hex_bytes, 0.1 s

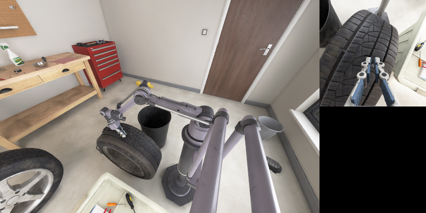R -287 714 503, 39 91 -15, 2 -17 -99, 8. Camera 1396, 0 64 76, 100 0 0

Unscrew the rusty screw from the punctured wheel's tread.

7FC7F8808800800800EA3
